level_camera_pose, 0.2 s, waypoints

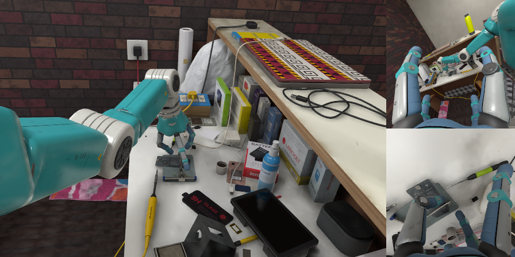R -8 494 725, 22 97 13, 93 -25 27, 32, tips 0 -23 123, 95 0 110, 0 23 123, -96 0 108. L -565 132 393, 97 7 22, 23 -31 -92, 126, tips 0 73 123, 73 0 123, 0 -73 123, -73 0 123. Camera 528, 3 51 86, 100 -7 0
R498623431522597513593475527032t500500500i500500500m500500500r500500500 L359533348597507522523469408126t500500500i500500500m500500500r500500500

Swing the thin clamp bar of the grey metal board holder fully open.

R498624431522597513593475526024t500505500i502500498m500495500
